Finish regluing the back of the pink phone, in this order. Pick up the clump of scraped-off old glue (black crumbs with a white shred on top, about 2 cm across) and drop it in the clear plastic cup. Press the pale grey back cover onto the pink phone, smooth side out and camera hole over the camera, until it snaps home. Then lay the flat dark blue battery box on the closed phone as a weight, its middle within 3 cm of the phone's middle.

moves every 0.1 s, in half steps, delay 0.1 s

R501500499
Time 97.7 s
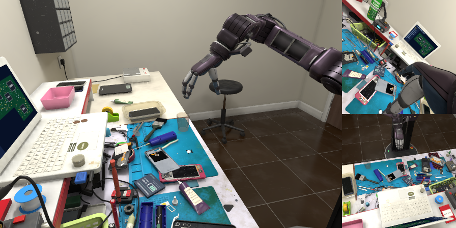C526 R523559405500600500402500479081t513490603i518589604m503590605r489590602l476588586e584521466

Rm500499500
Ri498500500m500484499r500491501l500498501
Ri496500500m500463488r500464495l502480506
Ri496500500m501453468r502446473l505455497
Ri497500500m502464463r502457456l506449473
Rm501484473r502480463l503468461
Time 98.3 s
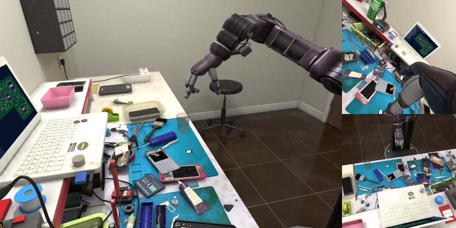C526 R523559405500600500402500479062t513490603i514589604m504540577r491536577l481543583e584521466

Rl502489471
Rm500499495l501499488
Rm500500496r500500496l501500495
R503498497r500501497l500501497
R505500491494502498500r500501497l500501497
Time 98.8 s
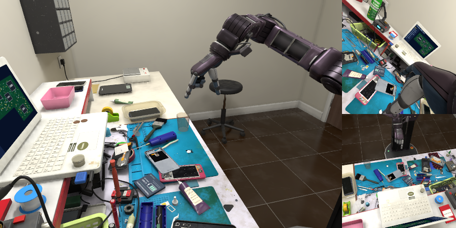C526 R523559405500600500402500479061t513489603i513589604m505536563r491533557l482533551e584521465

R512502481485502492500l500500499
R517504469475504486500r500500499
R523504459463508481500e502506504
R527500449453512474500e502508507
R533492439443516468500e502510507
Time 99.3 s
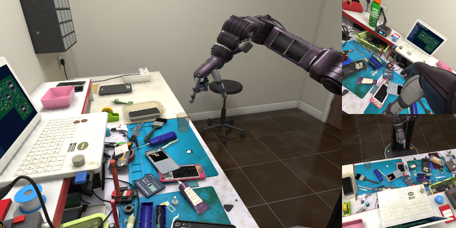C526 R526560397510597479402507483061t513489603i513589604m505537562r492534555l482533550e583522466

R536482433434520460500e502516510
R536470430426524450500e503518511
R531454432419530441500e502522513
R523436438413536433500e502522513
R510422447408540423500e504524514
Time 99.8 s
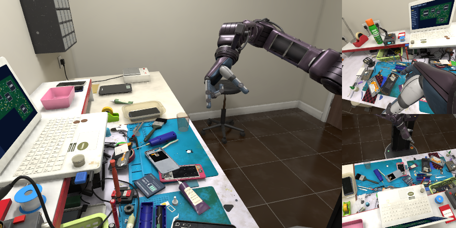C526 R535549377532549419410543490061t513489603i513589604m505537562r492534555l482533550e584526468

R492410464403544414500e504526514
R471406485402548405500e505526515
R449408509401552398500e507528517
R430422534402554391500e508526515
R414444557400554384500e509528516
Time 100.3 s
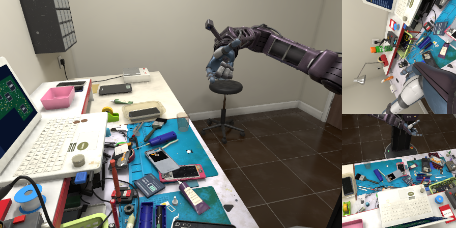C526 R527526374499462407451581467061t513489603i513589604m505537562r492534555l482533550e585530471

R405472576398554380500e511528518
R402508592399554375500
R408548603401554374500
R422586605400556371500
R441624603397560366500
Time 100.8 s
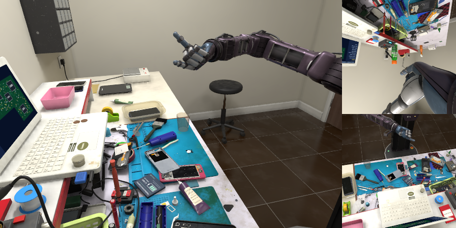C526 R499530401408465484500541409061t513489603i513589604m505537562r492534555l482533550e587537475

R467654594399564364500
R495664578405564372500
R516658563414564389500
R532644548425564401500
R540624539437562414500
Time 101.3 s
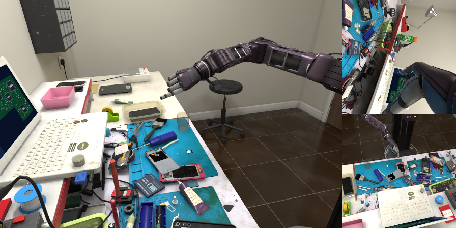C526 R499572421430568521454480414061t513489603i513589604m505537562r492534555l482533550e589544477

R543606530446560425500
R544590523455556436500
R541574517464552447500
R538560515472546456500
R533548511478538464500
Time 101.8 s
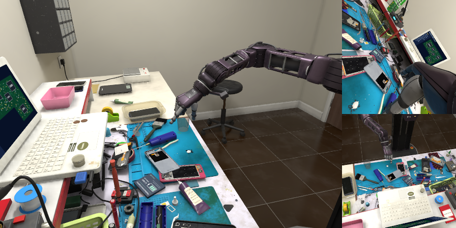C526 R511595427484598508412490455061t513489603i513589604m505537562r492534555l482533550e589547478

R527536508484530473500
R519524506489522479500
R511512502494512489500
hold
hold
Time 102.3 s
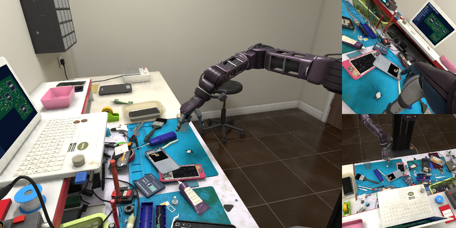C526 R516601429500600500404500470061t513489603i513589604m505537562r492534555l482533550e590549478

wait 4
R501498496
hold
hold
hold
R501518499t500505501i500495501
R501540499t500510499i500489497
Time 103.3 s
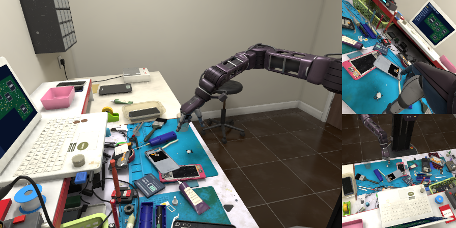C526 R516601428500600500405500470060t513490603i513589604m505537562r492534555l482533550e589549478

R501562499t500511495i500487492
R501570499t500513489i500487487
R501564499t500511488i500489490
R501546499t500509494i500499499
R501524499t500507499i501495499m501500499r500500499l500500499
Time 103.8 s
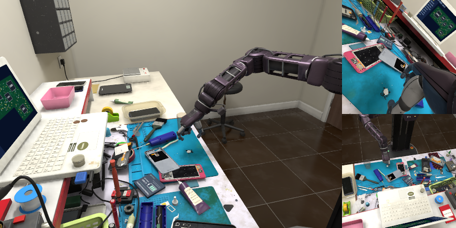C526 R516615428500600500405500470033t513507595i513569593m505537562r492534555l482533550e588552477

R501508499t500501499i500498498m501500500r500500501l501500500
Rt500502497i500498497r500500501l501500500
Rt500500498i500499499r500500501l500500501
Rt500506500i501491498m500500499r500500498l500500499
R501510499t500501500i500499500m499500500r500500499l499500500
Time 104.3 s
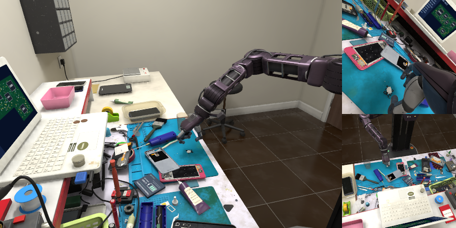C526 R516618428500600500405500470026t513512591i513566591m506537562r492534556l483533550e587553476

R503528497t500500499l500501500
R501538496r500500501l500500501
R501536496
R501530496i500501500
R501526499
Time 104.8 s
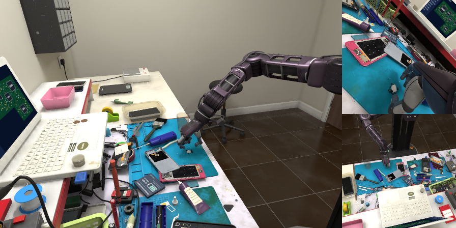C526 R516626428500600500405500470025t513513590i513565591m505537562r492534556l482533551e585556475

R501520499
hold
hold
hold
R501500499
R501502499
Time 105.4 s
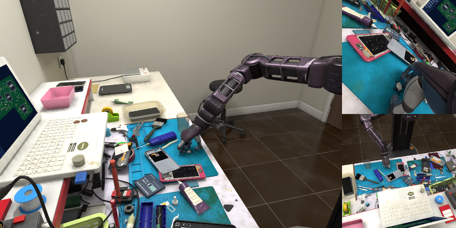C526 R516629428500600500405500470025t513513590i513566591m505537562r492534556l482533551e585557474

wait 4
R501502499
hold
hold
Rt501504500i501495501
hold
hold
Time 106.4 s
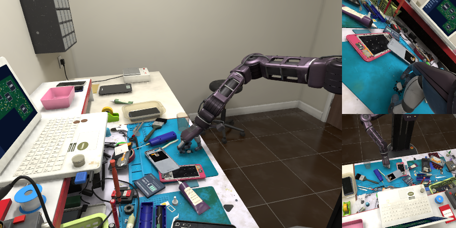C526 R516629428500600500405500470023t513515590i514564591m505537562r492534556l482533551e585557474

R503502500t500502500i500495500
Ri500495500
Rt500501500i500495500
Rt501503500i501495500
Rt501504500i501495500
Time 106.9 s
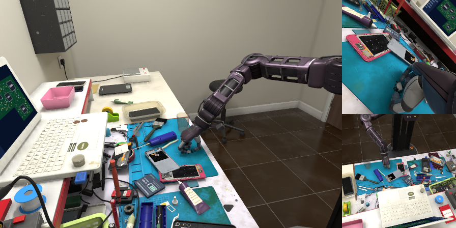C526 R516629428500600500405500470016t514519590i514558591m505536562r492534556l482533551e585557474

Ri500495500
Rt500503500i500495500
Rt500503500
Rt500503500i500496500
Rt500500499i500499500l500500499
Rt500502498i501496498m501500498r500500498l501500498
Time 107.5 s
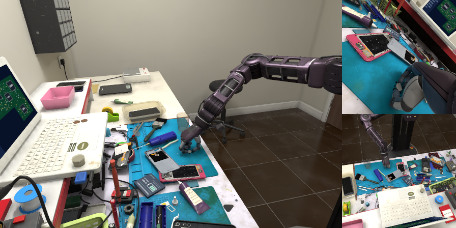C526 R516629428500600500405500470010t514523591i515554591m505536562r492534556l482533551e585557474

Rm501500497
Rt500504499r500500497l501500498
Ri500495499m500500497l501500498
Rr500500498
Rm500500497r500500498l500500498
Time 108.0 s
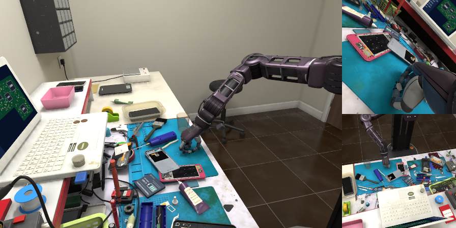C526 R516629428500600500404500470009t514523590i515554591m506536558r492534553l483533548e585557474

hold
R501496499m500500498r500500498l500500498
R501488499
R500476506
R498468517m500501499r500501499l500501499
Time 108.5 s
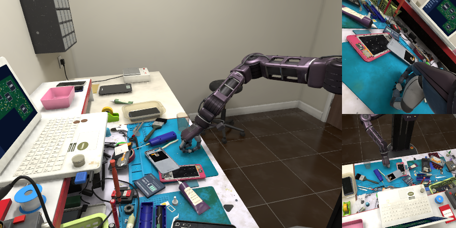C526 R516628428500600500405500470009t514523591i515553592m506536555r492533550l482533545e585557475

R495458536
R493446556
R494434570
R493430577r500501499l500501499
R492438584
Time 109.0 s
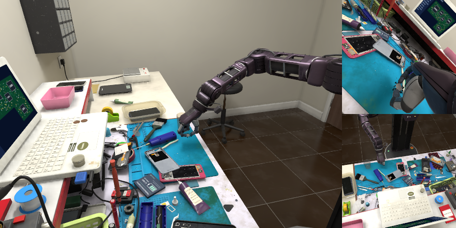C526 R515615441500600500405500470010t514523591i515553592m506537555r492534549l482534544e592553479

R490454593
R490474598
R489494597
R491504586
R494506564
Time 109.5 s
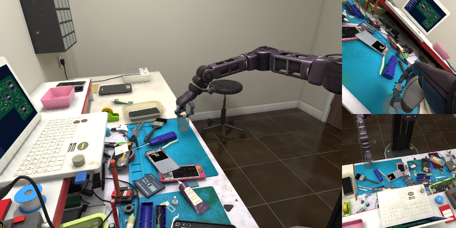C526 R512608467500600499404500470010t514523591i515553592m506537555r492535549l482535544e599552483

R498504538
R499502516
hold
hold
hold
Rt500502499i500498499
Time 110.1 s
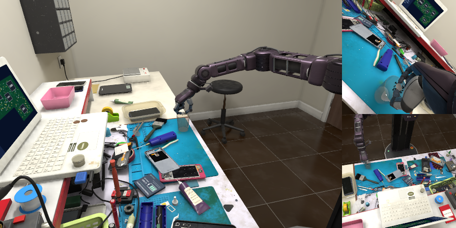C526 R512609472500600500404500470010t514523591i515553592m506537555r492535549l482535544e598553483

Rt499500500i500499500
Rt500498500i500502500
Rt500495501i500505500
Rt500491500i499511499m500500502r500500502l500500501
Rt500494500i499509500m500499504r500499504l500498502
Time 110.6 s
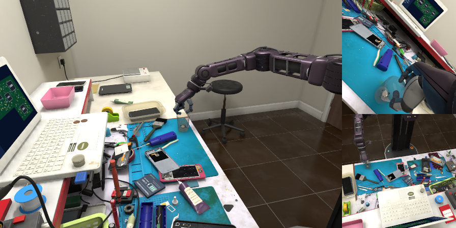C526 R512609472500600500405500470014t514520591i515557592m506537555r492535549l482535544e598553483

Rt499497499m500500505l500498505
Rm500500505r499500503
Rr500500502
Rm500500502r500500502
Rm500500501l501500501
Rr500500502l501500501
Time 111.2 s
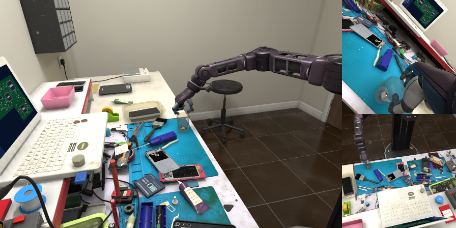C526 R512609472500600500405500470022t513515590i514564592m506537562r492534555l482533549e598553483

hold
R498498496t500496500i499505499m500500501l500500501
R489492482t500493502i499506501
R477484463
R461478439
R450478424t500497502i500504504
R443488414497492500500t500493508i500511511
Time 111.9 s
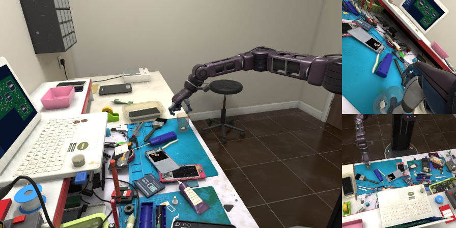C526 R506606463500600500405500470032t513509592i513570593m506537563r492534556l482533550e591552479

R440502411492484500500t500487511i500515511
R441516413489478501500t500485509
R441524416490478502500t502490504i501505501e430508435
R447528421490480502500t499495500i500502499e435512431
R452526431493484502500i500502500
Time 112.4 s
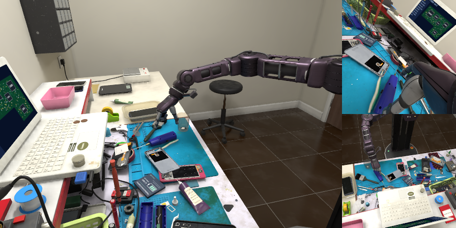C526 R490609442501600493410498456057t514492604i513587605m506537563r492534556l482533550e573554464

R463532443t499498500
R469536451499496501500
R475534459
R481530467
R490518481
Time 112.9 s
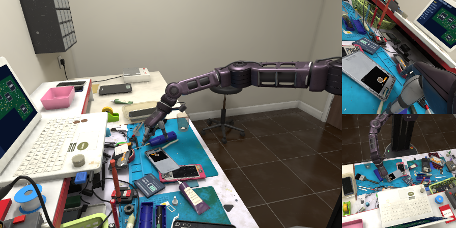C526 R481617429501599490413496451060t513490603i513588604m506537563r492534556l482533550e564561450

hold
hold
hold
hold
hold
R501494499
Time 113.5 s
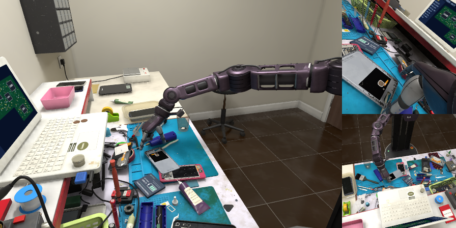C526 R480619428501600490413496451060t513490603i513588604m506537563r492534556l482533550e563562449

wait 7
Ri500501500
Rt500499500
hold
hold
hold
hold
R507512493t500502500i500499500
R509526487t500508502i500493502m500500499r500500499l500500499
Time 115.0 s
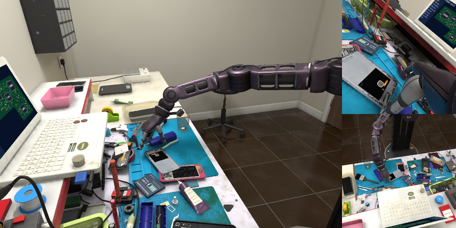C526 R480619428501600490413496451061t513489603i513589604m506537563r492534556l482533550e563562449

R509532490t500503501i500498501m500499500r500499500l500501500
R503526497l500501500
R499518504l500500501
R496508507
R499502507
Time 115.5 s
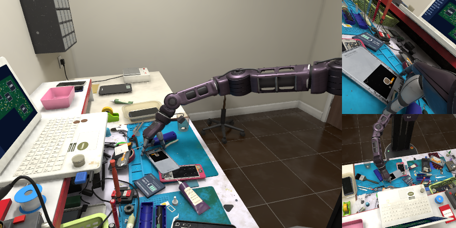C526 R480625427501600490413496451056t513493604i513587605m506536563r492533556l482533550e563565447

Rm500501500
hold
Rt499499500
hold
hold
R501498501
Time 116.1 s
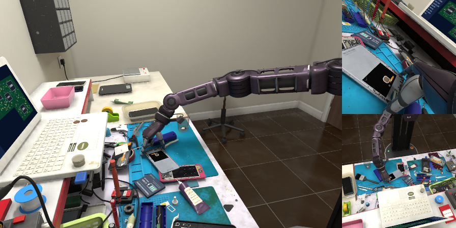C526 R480626428501600490413496451057t513492604i513587605m506537563r492533556l482533551e563566446

R500498503
Rt499500500
hold
hold
Rt499504501i500496501
hold
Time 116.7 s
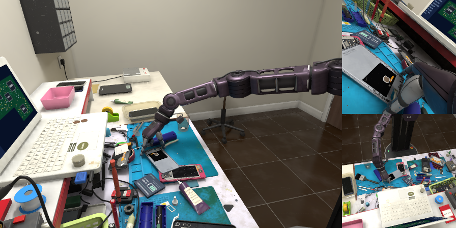C526 R480626428501600490413496451057t513492604i513586605m506537563r492533556l482533551e563566446

Ri500496501
Rt500505501i500495501m500500499r500501499l500500499
Rt500510502i500491502m500500497r500500497l501500498
hold
Rm500500497l501500498
Ri500492501m500500497r500500498l501500498
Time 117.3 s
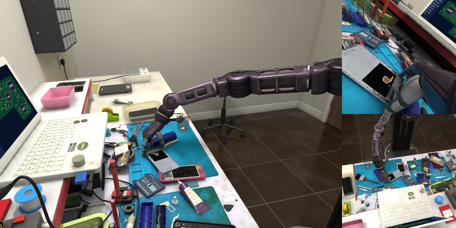C526 R480626428501600490413496451051t513496605i513581606m506537560r492533553l483533548e563566446

Rr500500498
Rm500500497r500500498l500500498
hold
Ri500494501m500500498r500500498l500500498
Rm500500498r500500498
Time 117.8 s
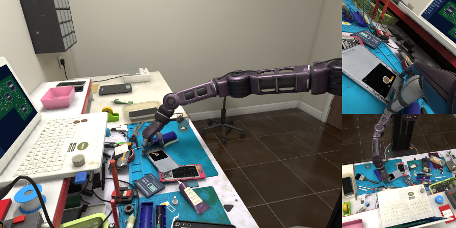C526 R480626428501600490413496451050t513496605i512580606m506537555r492533550l482533545e563566446

R503498497
R504494496m500500498r500501498l500501498
R505492494
R505496494
R505502494
Rm500501499r499501499l500501499
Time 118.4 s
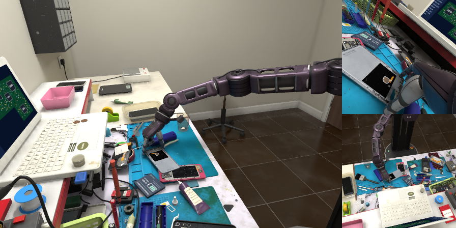C526 R480625427501600490413496451050t512496605i512580606m506537553r492534548l482534543e563566447

hold
hold
Rt500504501i500496501
Rt500499500i500499500m500499501r501499501l500499501
Rt500498500i500501500
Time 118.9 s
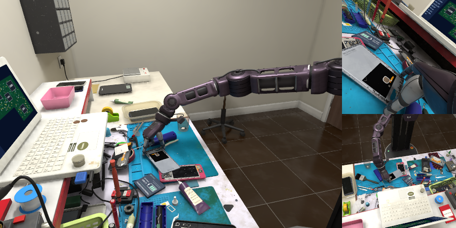C526 R480625427501600490413496451051t512496605i512581606m506538552r491535547l482535543e563566447

Ri500501500
hold
hold
hold
R500498500
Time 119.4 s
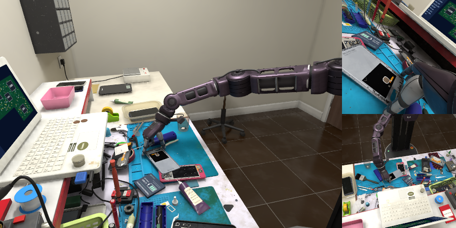C526 R480626427501600490413496451053t512494604i512583606m506537553r492534548l482534543e563566447

R500498503
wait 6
Ri500501500
hold
hold
Rt500498499i500502499
hold
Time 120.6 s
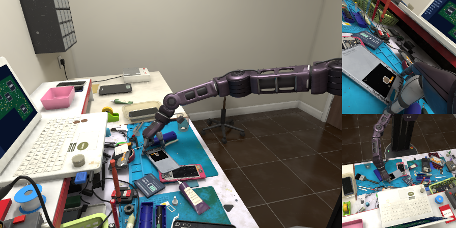C526 R480626428501600490413496451054t512494604i512583606m506537553r492534548l482534543e563566446

Rt500498500
hold
hold
hold
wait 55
R506498500t500505501i500499500
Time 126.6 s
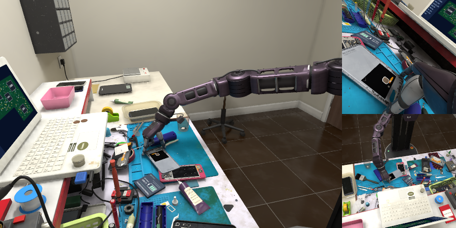C526 R480626428501600490413496451055t512492604i512582606m506537553r492534548l482534543e563566446

R507496501
Rt500504501
Rt500504501
hold
Rt500505501
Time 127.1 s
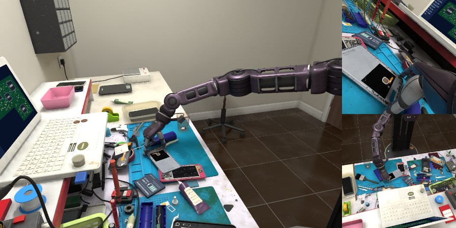C526 R480625428501600490413496451052t512493604i512580606m506537553r492534548l482534543e564566448

Ri500502499
Rt500506502i500502499
Ri500502499
Rt500502501i500505498
Ri500505498
Ri500505498
Rt500501500i500505498
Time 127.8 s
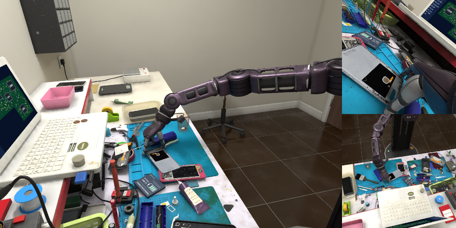C526 R480625428501600490413496451053t512495605i512583606m506537553r492534548l482534543e564566448

Ri500505498
Ri500505498
Rt500499500i500503499
Rt500498500i500501500
Rt500497500m500500502r499500501l500500501
Rt500497499i500502499m500500505r500499502
Ri500502499m500500505r499500504l501499504
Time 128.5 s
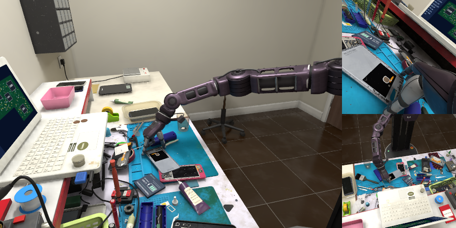C526 R480625428501600490413496451055t512493604i512585605m506537554r492534548l482534544e564566448

Ri500503499m500500505
Rt500499500m500500504l500500502
Rr500500502l500500501
Rm500500502l500500501
Rr500500502
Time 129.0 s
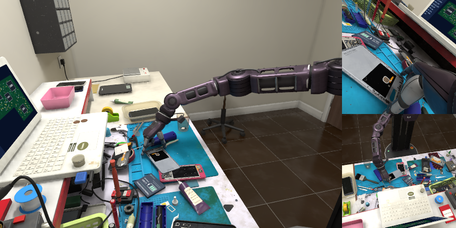C526 R480625428501600490413496451058t512491604i512587604m506537562r492533553l482533548e564566448

Rr500500502l500500501
Rt500499500l500500501
Rl500500501
Rr500500501l500500501
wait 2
R501500501499502501500
hold
R501500501500502503500
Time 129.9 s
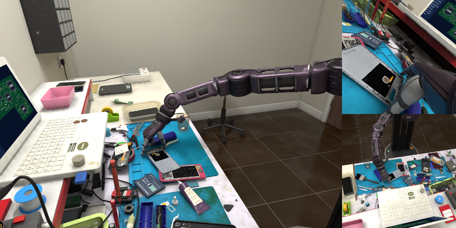C526 R480626428500599490412495452059t512490603i512587604m506537562r492533556l482533550e564566448

hold
hold
hold
Rt500507501i500495501
hold
Ri500495501
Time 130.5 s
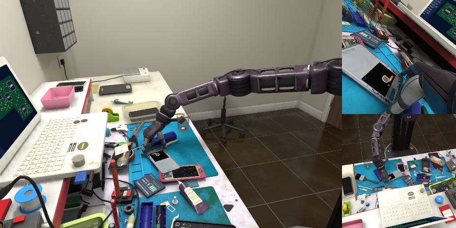C526 R480626428499599490412494452053t512494604i512582606m506537562r492533556l482533550e564566448

Rt500505501r500500499
Rt500506502m500500498r500500498l501500498
Rt500507502i500499500m500500497r500500497
hold
Rm500500498r500501498l500501498
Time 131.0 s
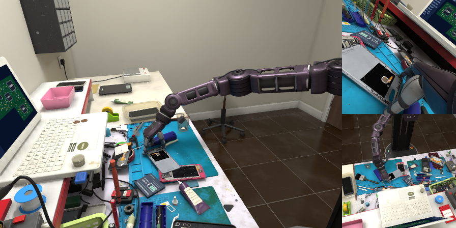C526 R480625428499599490412494452052t512494605i512580606m506537559r492534553l482533547e564566448

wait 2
R503494497503500500500
R503488497506500502500
R503482497507500504500
R504482498504500504500
R504486498503500503500
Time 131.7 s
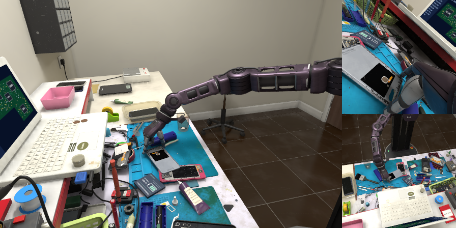C526 R480623428498600494412495452051t512495605i512580606m506537558r492534552l482534546e565563451

hold
Rm500500499r500500499
Rt500501500
Rt500497499i500505498m500500504r500499504l500499504
Rt500490498i500511497
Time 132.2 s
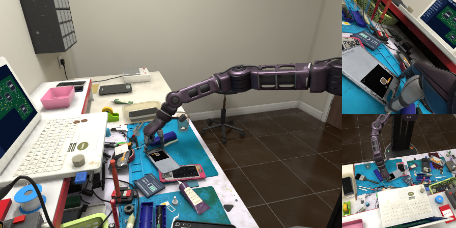C526 R480622428497600494412495452043t512501606i513576607m506537558r492534551l482534546e565563451

Rt500491498l500499502
Rl500500501
hold
hold
hold
hold
